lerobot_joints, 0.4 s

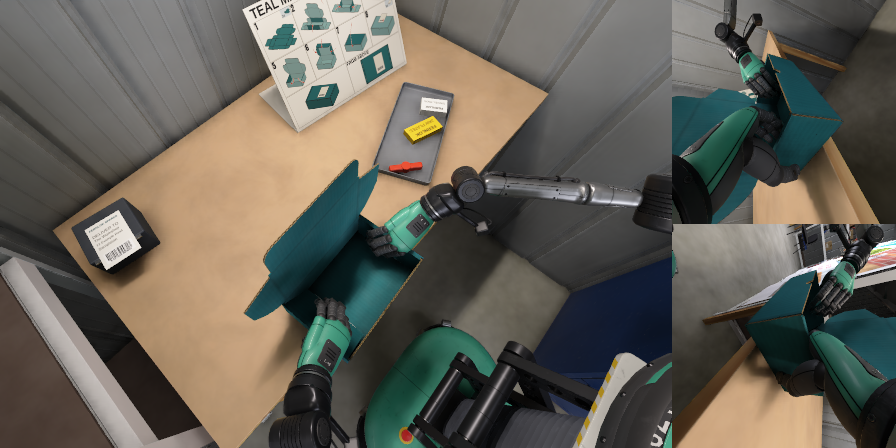R joints 16 44 -35 101 78 -45 -92, 460 -122 820, 53 14 -83, -15 99 7, 4, tips 14 42 123, 21 61 125, 4 61 125, -13 61 122, -28 61 109. L joints 8 44 -29 112 67 -43 -77, 438 112 850, 55 -11 -82, 2 99 -12, 51, tips 15 -14 124, 21 -80 125, 4 -80 125, -12 -81 121, -27 -80 110. Torso joints 316. Base. Camera 350 154 1504, 29 -32 -90, -76 -66 -1
{"right_j1.pos": 16.3, "right_j2.pos": 43.5, "right_j3.pos": -35.0, "right_j4.pos": 101.0, "right_j5.pos": 77.7, "right_j6.pos": -45.5, "right_j7.pos": -91.6, "right_grip.pos": 4, "right_thumb_x.pos": 13.7, "right_thumb_y.pos": 42.3, "right_thumb_z.pos": 122.7, "right_index_x.pos": 20.6, "right_index_y.pos": 61.0, "right_index_z.pos": 124.7, "right_middle_x.pos": 3.7, "right_middle_y.pos": 60.8, "right_middle_z.pos": 124.6, "right_ring_x.pos": -12.7, "right_ring_y.pos": 61.0, "right_ring_z.pos": 121.6, "right_little_x.pos": -27.6, "right_little_y.pos": 61.2, "right_little_z.pos": 109.3, "left_j1.pos": 7.6, "left_j2.pos": 44.4, "left_j3.pos": -29.0, "left_j4.pos": 112.5, "left_j5.pos": 67.0, "left_j6.pos": -42.6, "left_j7.pos": -76.8, "left_grip.pos": 53, "left_thumb_x.pos": 15.3, "left_thumb_y.pos": -13.7, "left_thumb_z.pos": 124.2, "left_index_x.pos": 20.8, "left_index_y.pos": -79.8, "left_index_z.pos": 125.3, "left_middle_x.pos": 4.2, "left_middle_y.pos": -79.7, "left_middle_z.pos": 125.2, "left_ring_x.pos": -12.1, "left_ring_y.pos": -80.8, "left_ring_z.pos": 121.2, "left_little_x.pos": -26.9, "left_little_y.pos": -80.1, "left_little_z.pos": 109.8, "t1.pos": 316.0, "forward.pos": 0.0, "left.pos": 0.0, "turn_left.pos": 0.0}

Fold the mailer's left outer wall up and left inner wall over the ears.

{"right_j1.pos": 15.7, "right_j2.pos": 43.3, "right_j3.pos": -35.3, "right_j4.pos": 100.6, "right_j5.pos": 77.4, "right_j6.pos": -44.5, "right_j7.pos": -92.8, "right_grip.pos": 0, "right_thumb_x.pos": 15.8, "right_thumb_y.pos": 69.3, "right_thumb_z.pos": 108.8, "right_index_x.pos": 20.7, "right_index_y.pos": 46.1, "right_index_z.pos": 118.7, "right_middle_x.pos": 4.3, "right_middle_y.pos": 54.4, "right_middle_z.pos": 121.9, "right_ring_x.pos": -12.5, "right_ring_y.pos": 59.0, "right_ring_z.pos": 121.0, "right_little_x.pos": -27.1, "right_little_y.pos": 59.0, "right_little_z.pos": 108.5, "left_j1.pos": 7.1, "left_j2.pos": 43.8, "left_j3.pos": -29.9, "left_j4.pos": 111.7, "left_j5.pos": 62.6, "left_j6.pos": -42.1, "left_j7.pos": -74.6, "left_grip.pos": 45, "left_thumb_x.pos": 15.3, "left_thumb_y.pos": -18.7, "left_thumb_z.pos": 124.2, "left_index_x.pos": 21.4, "left_index_y.pos": -79.7, "left_index_z.pos": 125.5, "left_middle_x.pos": 4.2, "left_middle_y.pos": -74.6, "left_middle_z.pos": 125.2, "left_ring_x.pos": -12.1, "left_ring_y.pos": -74.6, "left_ring_z.pos": 121.2, "left_little_x.pos": -27.6, "left_little_y.pos": -79.0, "left_little_z.pos": 109.6, "t1.pos": 315.7, "forward.pos": 0.0, "left.pos": 0.0, "turn_left.pos": 0.0}
